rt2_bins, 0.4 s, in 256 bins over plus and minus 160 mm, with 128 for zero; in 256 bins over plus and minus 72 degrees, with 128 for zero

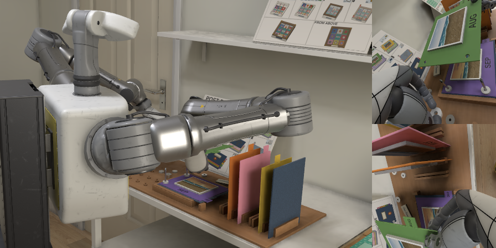R 468 193 192, 49 86 -12, 15 -22 -96, 0, tips 18 45 134, 24 58 135, 6 57 135, -11 52 131. L 439 474 137, 0 0 -100, -88 48 0, 4, tips 17 -36 123, 18 -65 124, 7 -48 71, -11 -46 63. Base. Camera -233 -1168 697, 41 87 -26, 91 -42 3

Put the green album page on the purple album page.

0 127 130 83 143 132 130 255 128 128 128 128 128 128 128 127 127 128 128 128 128 128 128 128 128 128 255 128 128 128 128 128 128 128 128 129 128 129 129 128 128 128
